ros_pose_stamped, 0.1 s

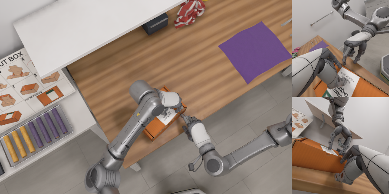R 574 -22 45, 59 23 -77, 79 3 62, 22, tips 15 29 134, 15 87 137, 7 47 80, -11 43 71. L 624 26 94, -13 0 -99, -3 100 1, 21, tips 14 -25 134, 17 -77 135, 7 -47 81, -11 -44 71. Base. Camera 360 159 1136, 32 -4 -95, -21 -98 -3
right_pose: {position: {x: 0.5737, y: -0.0218, z: 0.0449}, orientation: {x: 0.629, y: 0.700, z: 0.301, w: 0.154}}
right_gripper: {position: 0.0216}
right_thumb: {thumb_x: 0.0150, thumb_y: 0.0291, thumb_z: 0.1341}
right_index: {index_x: 0.0149, index_y: 0.0869, index_z: 0.1365}
right_middle: {middle_x: 0.0067, middle_y: 0.0469, middle_z: 0.0803}
right_ring: {ring_x: -0.0105, ring_y: 0.0433, ring_z: 0.0714}
left_pose: {position: {x: 0.6240, y: 0.0264, z: 0.0940}, orientation: {x: 0.017, y: -0.998, z: -0.002, w: 0.067}}
left_gripper: {position: 0.0211}
left_thumb: {thumb_x: 0.0143, thumb_y: -0.0245, thumb_z: 0.1341}
left_index: {index_x: 0.0165, index_y: -0.0765, index_z: 0.1353}
left_middle: {middle_x: 0.0070, middle_y: -0.0472, middle_z: 0.0806}
left_ring: {ring_x: -0.0108, ring_y: -0.0436, ring_z: 0.0710}
base: {forward: 0.0000, left: 0.0000, turn_left: 0.000}

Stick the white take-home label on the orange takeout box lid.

right_pose: {position: {x: 0.5736, y: -0.0217, z: 0.0450}, orientation: {x: 0.629, y: 0.700, z: 0.301, w: 0.154}}
right_gripper: {position: 0.0179}
right_thumb: {thumb_x: 0.0155, thumb_y: 0.0292, thumb_z: 0.1341}
right_index: {index_x: 0.0154, index_y: 0.0787, index_z: 0.1365}
right_middle: {middle_x: 0.0067, middle_y: 0.0472, middle_z: 0.0799}
right_ring: {ring_x: -0.0106, ring_y: 0.0435, ring_z: 0.0714}
left_pose: {position: {x: 0.6233, y: 0.0265, z: 0.0968}, orientation: {x: 0.017, y: -0.998, z: -0.001, w: 0.068}}
left_gripper: {position: 0.0215}
left_thumb: {thumb_x: 0.0148, thumb_y: -0.0247, thumb_z: 0.1342}
left_index: {index_x: 0.0171, index_y: -0.0765, index_z: 0.1356}
left_middle: {middle_x: 0.0070, middle_y: -0.0472, middle_z: 0.0802}
left_ring: {ring_x: -0.0108, ring_y: -0.0436, ring_z: 0.0711}
base: {forward: 0.0000, left: 0.0001, turn_left: 0.000}
